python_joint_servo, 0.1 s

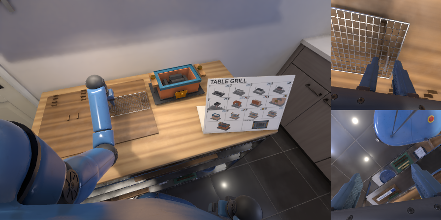R joints -1 -44 143 0 -99 1, 175 -214 839, 0 0 -100, 0 100 0, 94. L joints 28 22 96 0 -103 2, 546 461 916, 23 13 -97, -49 87 0, 29. Torso joints 673. Base. Camera 101 17 1589, 57 14 -81, 24 -97 0
right.servo_j([-0.013, -0.767, 2.492, 0.003, -1.726, 0.012])
right.gripper.move(0.094)
left.servo_j([0.482, 0.388, 1.674, -0.008, -1.801, 0.032])
left.gripper.move(0.029)
torso.move(0.673)
base.move(0.000, 0.000, 0.000)

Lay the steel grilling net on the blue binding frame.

left.servo_j([0.482, 0.383, 1.664, -0.008, -1.785, 0.031])
